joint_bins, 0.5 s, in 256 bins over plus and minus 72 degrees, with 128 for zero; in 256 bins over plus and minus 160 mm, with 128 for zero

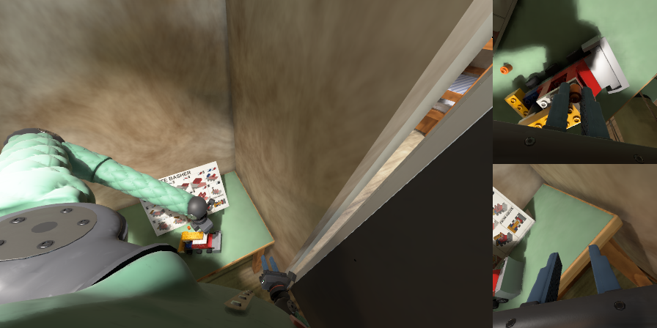R joints -15 32 -56 119 -47 -29 87, 368 43 75, 74 55 -39, 37 -81 -45, 35. L joints 59 76 -114 135 41 -61 57, 347 359 127, 0 0 -100, -30 -95 0, 14. Torso joints 903. Base. Head 25 45. Camera 129 38 915, 64 30 -71, 42 -91 0

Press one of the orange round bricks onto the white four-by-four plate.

128 128 128 128 128 128 128 80 128 128 128 127 128 129 128 1 128 128 128 128 128 128
